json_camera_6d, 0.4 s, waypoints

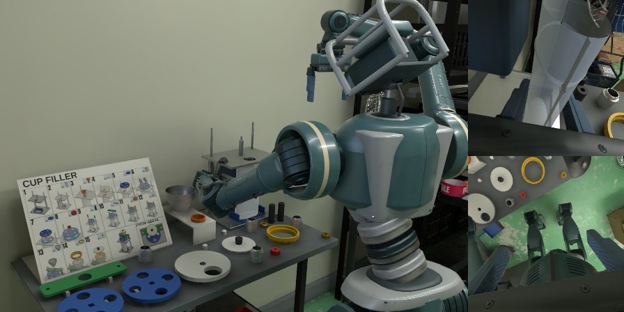R 272 -171 1328, -3 96 27, 91 -9 40, 110. L 43 128 1706, 71 20 67, 63 24 -74, 44. Base. Camera 705, 3 -96 -27
{"right": {"position": [0.272, -0.171, 1.328], "rotation": [-0.412, -0.261, 0.873, 0.911, -0.087, 0.403], "gripper": 0.110}, "left": {"position": [0.043, 0.128, 1.706], "rotation": [0.312, -0.949, -0.042, 0.630, 0.240, -0.739], "gripper": 0.044}, "base": [0.000, 0.000, 0.000]}

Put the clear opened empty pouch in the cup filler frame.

{"right": {"position": [0.272, -0.171, 1.328], "rotation": [-0.412, -0.261, 0.873, 0.911, -0.087, 0.403], "gripper": 0.110}, "left": {"position": [0.043, 0.127, 1.706], "rotation": [0.312, -0.949, -0.043, 0.630, 0.241, -0.738], "gripper": 0.072}, "base": [0.000, 0.000, 0.000]}
